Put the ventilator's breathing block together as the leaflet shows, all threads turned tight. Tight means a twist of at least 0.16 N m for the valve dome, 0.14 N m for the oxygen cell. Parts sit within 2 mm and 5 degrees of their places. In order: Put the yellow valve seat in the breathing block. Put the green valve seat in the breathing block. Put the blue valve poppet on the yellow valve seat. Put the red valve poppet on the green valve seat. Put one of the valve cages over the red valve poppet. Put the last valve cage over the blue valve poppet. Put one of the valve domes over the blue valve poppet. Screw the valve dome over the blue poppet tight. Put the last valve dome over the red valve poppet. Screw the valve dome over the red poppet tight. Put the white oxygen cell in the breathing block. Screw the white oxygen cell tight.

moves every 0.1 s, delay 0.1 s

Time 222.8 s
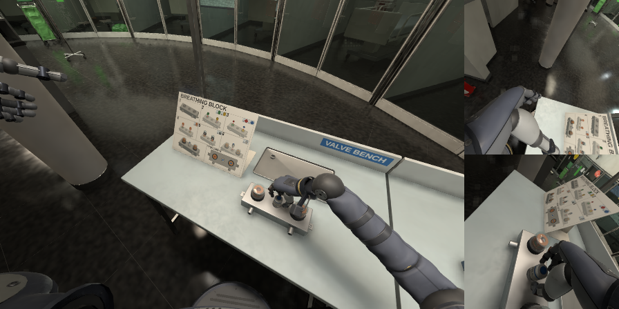C547 R543645326501600500427501569025t515519624i515574625m507544574r490540566l478539560e609613251 L409539327535565567590457495096t515512623i521394624m504394625r487393622l472396602e367525237

R500499501500448501500
R500499500500448501500
R500499500499449501500
R500499500499449501500
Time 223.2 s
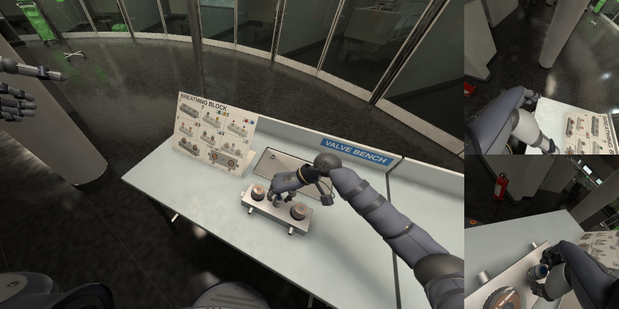C547 R543645326501600500400501499025t515519624i515574625m507544574r490540566l478539560e609606264 L409538327535565567590457495096t515512623i521394624m504394625r487393622l472396602e367525237

R500499500500449500500
R499500500500449500500
R500500500500460500500e483482530
R500500500500481500500
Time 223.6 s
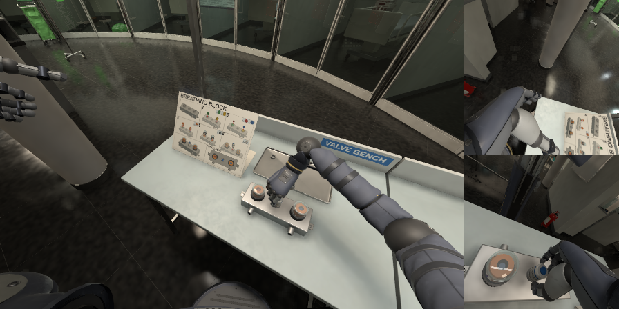C547 R543645326500600500435500424025t515519624i515574625m507544574r490540566l478539560e597599283 L409538327535566567590457495096t515512623i521394624m504394625r487393622l472396602e367525236

R501500500
hold
hold
hold
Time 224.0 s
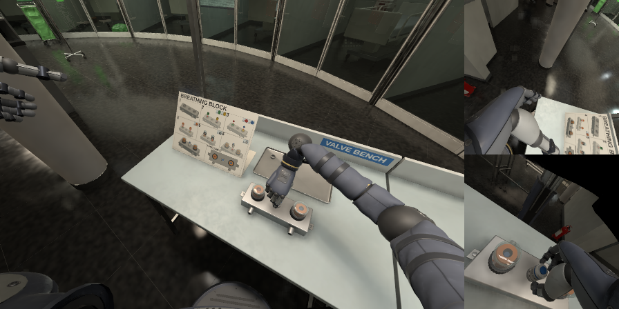C547 R543645326500600500442500418025t515519624i515574625m507544574r490540566l478539560e597598284 L409538327535566567590457495096t515512623i521394624m504394625r487393622l472396602e367525237

Rt500504500i499497500
Rt500505500i499496500
Rt500505500i500496500
Rt500504500i500495500
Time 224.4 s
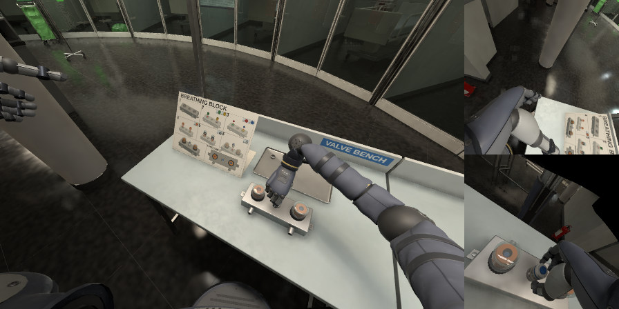C547 R543645326500600500442500419021t515522624i515572625m507544574r490540566l478539560e597598284 L409539327535566567590457495096t515512623i521394624m504394625r487393622l472396602e367525237

Rt500504500i500495500
Rt500504500i500495500
Rt500499500i500498500
Rt500504499i501495499m500500499l501500499
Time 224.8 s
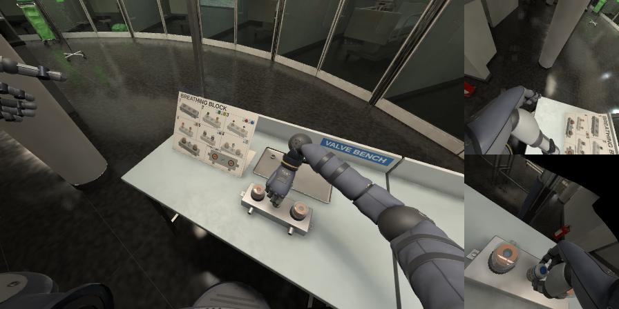C547 R543645326500600500442500419015t515526624i515567625m507544574r490540566l479539559e597598284 L409538327535566567590457495096t515512623i521394624m504394625r487393622l472396602e367525237

Rt501510497i502490497m500500497r500500497l501501497
Rt501515496i502486496
R500500500500503499500m500500497r500500497
R500500500500521499500m500500497r500500497l501500498
R500500500500540500500m500500497l501500498
R501500500500549501500m500500497r500500497l500500498
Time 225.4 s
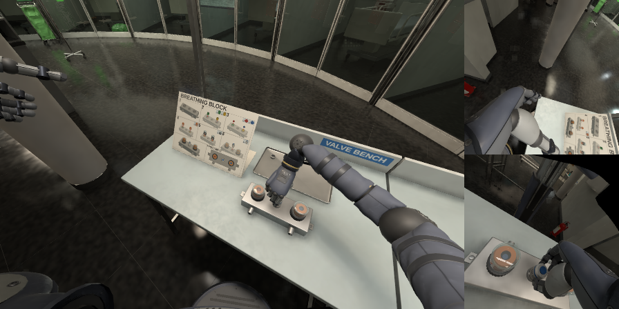C547 R543645326501600500426500433014t515527624i516566625m507544570r490540562l479540556e602600278 L409539327535566567590457495096t515512623i521394624m504394625r487393622l472396602e368525236

R501500500501551500500m500500497r500500497l500500498
R500500500501552500500
R500500501500552500500t502513497m500500497r500501497l500501498
R500500501500551500500
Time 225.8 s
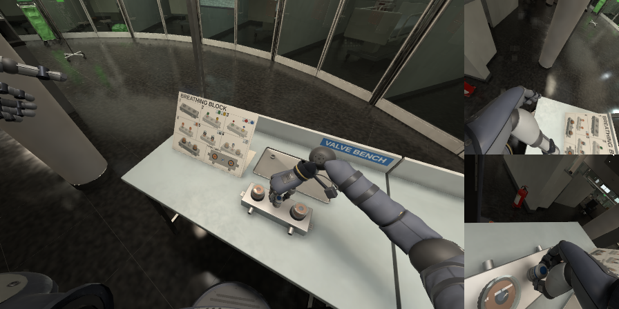C547 R543645326501600500400501494013t514527624i515567625m507544567r490540559l479540554e610603266 L409538327535566567590457495096t515512623i521394624m504394625r487393622l472396602e367525237

R500500501501551500500m500500497l500501498
R500500500501551500500
R500500500500551500500m500501498r500501499l500501499
R500500501500551500500
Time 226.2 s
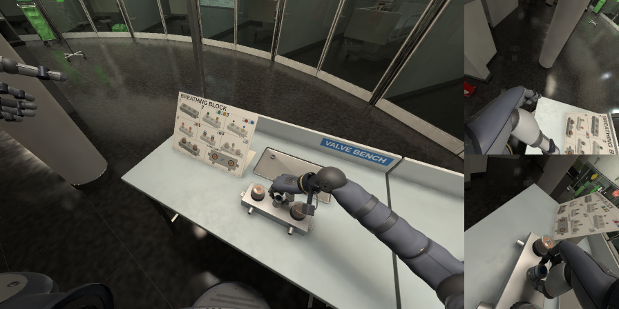C547 R543645327501600500424501565014t515527624i515567625m507544564r490541557l478541552e614607253 L409538327535565567590457495096t515512623i521394624m504394625r487393622l472396602e367525237

R500500501500551500500
R501500501500552500500r500501499
R501500501500552499500
R500500501500552499500
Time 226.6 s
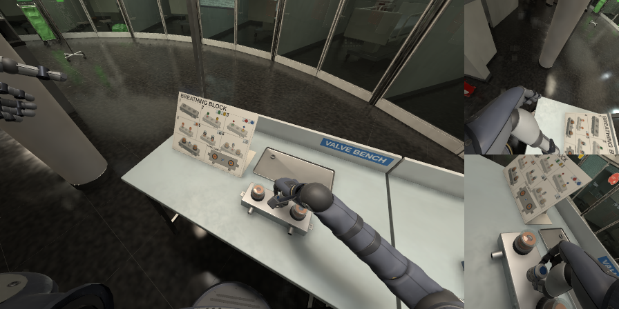C547 R543645327499600500490500600014t515526624i515566625m507545563r490542556l478542551e602619249 L409538327535566567590457495096t515512623i521394624m504394625r487393622l472396602e367525237

R500500501500550499500
R500500500499543498500
R500500500499535498500
R500499501500531499500e454509505
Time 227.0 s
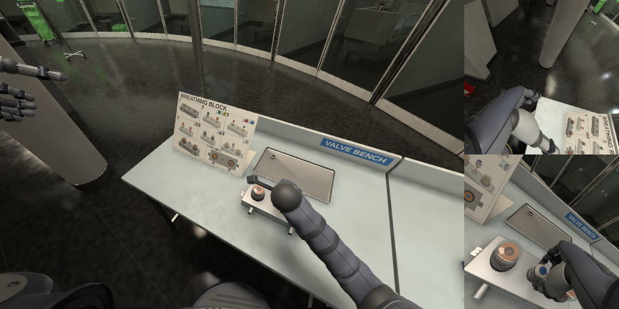C547 R543645327499600500558500581014t515526624i515566625m507545563r490543556l478542551e581629252 L409538327535566567590457495096t515512623i521394624m504394625r487393622l472396602e367525237

R501499500500522500500e453510496
R500500500499510499500t503515496i501489497
R500500500
hold
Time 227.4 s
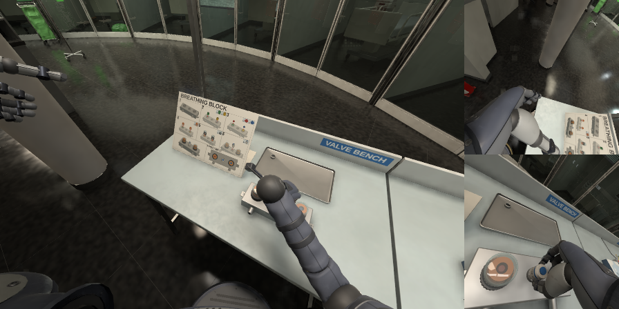C547 R544645327500600500581500558014t514526624i515566625m507545563r490543556l478542551e565632252 L409539327535565567590457495096t515512623i521394624m504394625r487393622l472396602e368525237

Ri502489497
Rt501507499i501495499
Rt499500500i500501500
Rt500498500i500502500
Rt500497500i500503500
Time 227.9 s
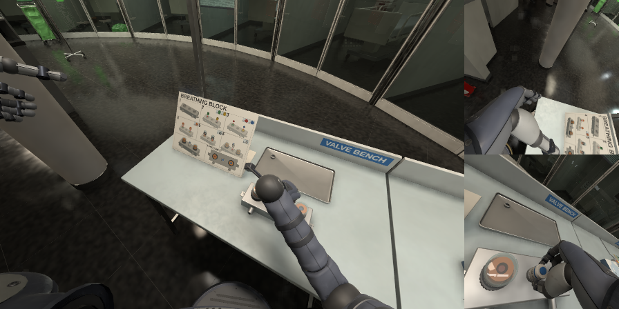C547 R543645327501600500581500558016t515525624i515566625m507545563r490543556l478542551e565632253 L409538327535565567590457495096t515512623i521394624m504394625r487393622l472396602e367525237

Rt500497500i500504500
Rt500495500i500506500m500499503r500499502l500499502
Rt500496500m500499506r500499504l501498503
Rt500498500r500497505l501498506
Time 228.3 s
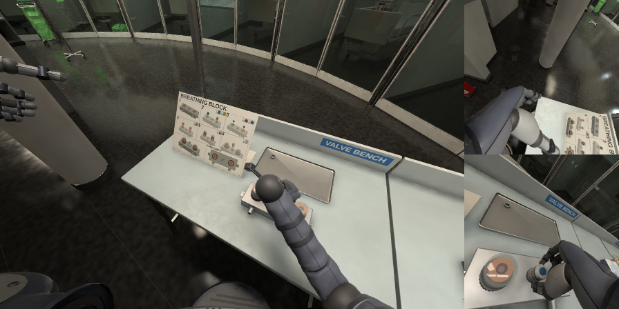C547 R543645327501600500581500558021t515521624i515571625m507545563r490542556l478542552e565632253 L409538327535566567590457495096t515512623i521394624m504394625r487393622l472396602e367525237

Rm500500506r500499506l500500504
Rm499500506l500500503
R500500500500487500500r500500504l500500502
R500500500500466501500
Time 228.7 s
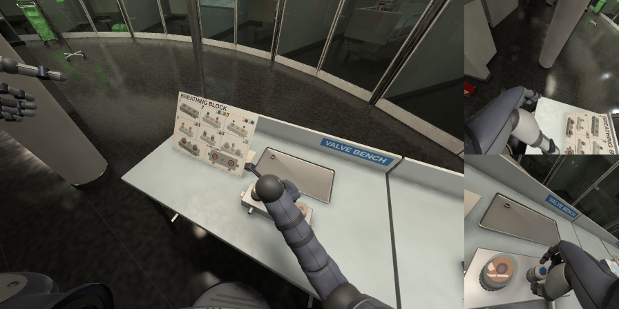C547 R543645327501600500581500558025t515519624i515574625m507544571r490540563l478540557e565632253 L409538327535566567590457495096t515512623i521394624m504394625r487393622l472396602e367525237

R501500500500453501500r500500502
R501500499500449500500m500500501l500500501
R500500499500448500500e556482490
R499499500500448501500
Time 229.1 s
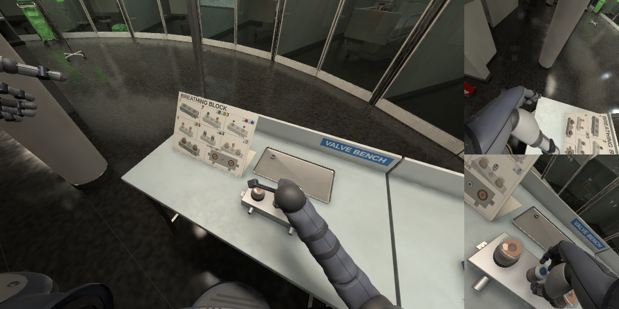C547 R543645327501600499532500595025t515519624i515574625m506544574r490540565l478540558e582630247 L409538327535565567590457495096t515512623i521394624m504394625r487393622l472396602e367525237

R499499501500449501500l501499501
R500500500500449501500
R501499500499449501500
R501499500499449501500
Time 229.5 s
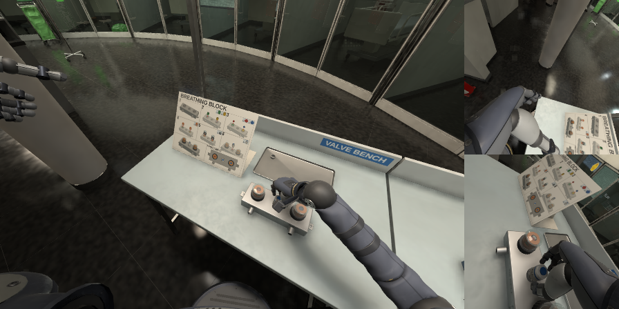C547 R543645327502600500457501590025t515519624i515574625m506544574r490540566l479539560e604618247 L409538327535565567590457495096t515512623i521394624m504394625r487393622l472396602e367525237

R500499500500449502500
R500499500500449502500e502484527
R500499501499449501500
R499500500499448501500
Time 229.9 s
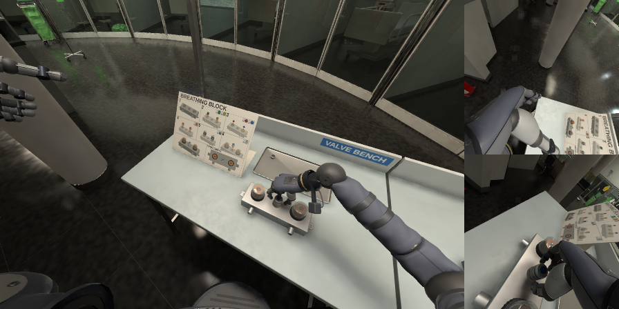C547 R543645326501600500406501535025t515519624i515574625m506544574r490540566l479539560e611608257 L409538327535566567590457495096t515512623i521394624m504394625r487393622l472396602e367525237

R500500500500448501500
R500499500500449501500
R500499500500449500500
R500500500500449500500e476483538
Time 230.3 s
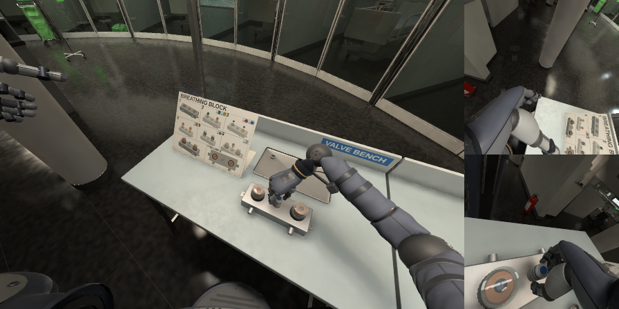C547 R543645326500600500409500459025t515519624i515574625m506544574r490540566l479539560e604604273 L409539327535566567590457495096t515512623i521394624m504394625r487393622l472396602e367525237

R500500500500462500500e485482528
R500499500500483499500
hold
hold
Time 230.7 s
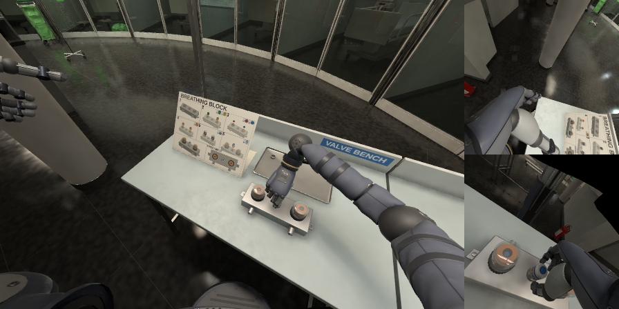C547 R543645326500600500442500418025t515519624i515574625m506544574r490540566l479539560e597598284 L409539327535566567590457495096t515512623i521394624m504394625r487393622l472396602e368525236

Rt500501500
Rt500505500i500496500
hold
Rt500505500i500496500
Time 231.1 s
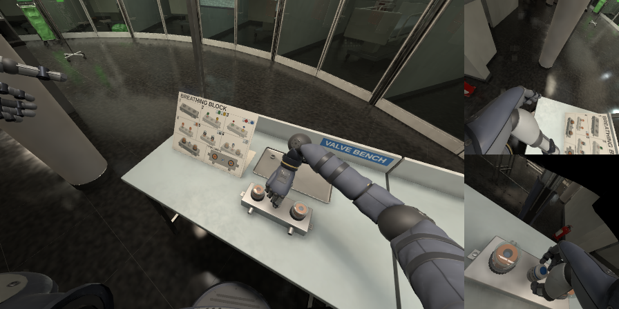C547 R543645326501600500442500418023t515521625i515574625m506544574r490540566l479539560e597598284 L409539327535566567590457495096t515512623i521394624m504394625r487393622l472396602e367525237

Rt500505500i500496500
Rt500504500i499496500
Rt500499500i499496500
R500500500t500499500i500496500
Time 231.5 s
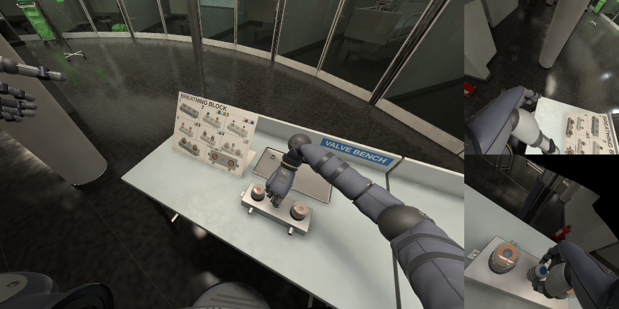C547 R543645326501600500442500418016t515526625i515569625m506544574r490540566l479539560e597598284 L409539327535566567590457495096t515512623i521394624m504394625r487393622l472396602e367525237

Rt501505499i501497499
Rt501511498i501492498m500500498r500500498l500501498
Rt502516496i502487496m500500497r500500497l500500497
R500500500500513500500t501515496l501500497
R500500500500534500500i502487496m500500497r500500497l501500497
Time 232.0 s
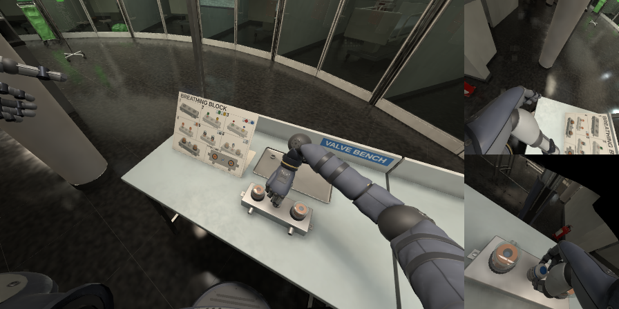C547 R543645326501600500440500420013t515527624i516567625m506544572r490540564l479539558e597598284 L409539327535566567590457495096t515512623i521394624m504394625r487393622l472396602e367525237

R500500500500547500500m500500497r500500497
R500500500501551501500i501487497m500500497l500500498
R500500500501551500500m500500497r500500497l500500498
R500500500500551500500
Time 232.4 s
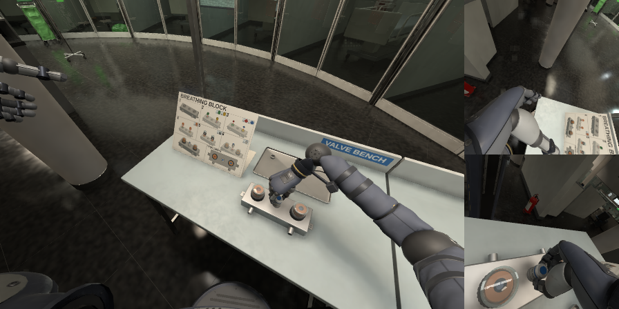C547 R543645326501600500403501477013t514527624i516567625m506544568r491540561l479539555e606602272 L409538327535566567590457495096t515512623i521394624m504394625r487393622l472396602e367525237

R500500501500551500500t503514497m500500497r500501497l500501498
R500500501501551500500
R500500501501551500500m500500497l500501498
R500500501500551501500r499501498
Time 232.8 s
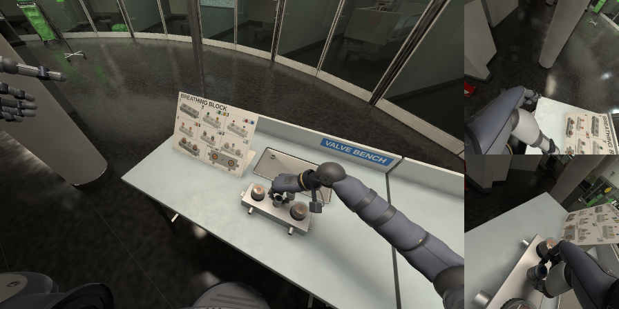C547 R543645326501600500414501551013t515527624i516567625m506544565r491541558l479540553e614605257 L409539327535565567590457495096t515512623i521394624m504394625r487393622l472396602e367525237

R500501501500552500500
R500501501500552500500m500501499r499501499l500501499
R501500501501552500500
R501500501500552499500
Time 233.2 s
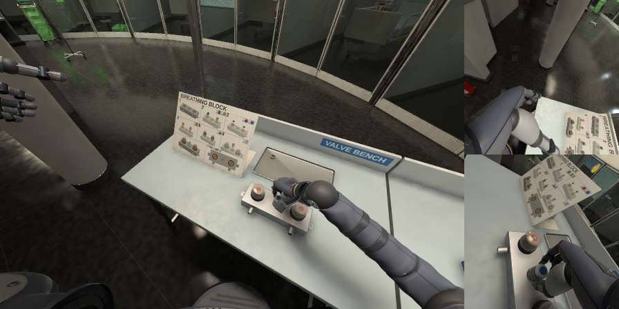C547 R543645327499600500483500599014t515527625i516566625m506545563r490542556l478541551e605617249 L409538327535566567590457495096t515512623i521394624m504394625r487393622l472396602e367525237

R501501501500552499500
R501501501500551499500
R501500501499546499500
R501500501499538499500
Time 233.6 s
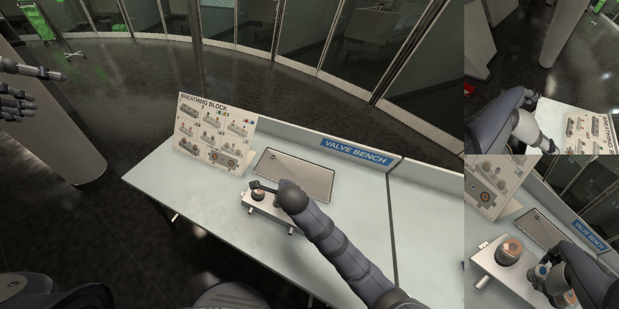C547 R543645327499600501547500588014t515526625i516566625m506545563r490542556l478541551e588626251 L409539327535565567590457495096t515512623i521394624m504394625r487393622l472396602e367525237

R500500501499532498500
R500500501499527499500e450510500
R501500500499515499500e460509493
R500500500499505499500t504516496i501490497r500501499
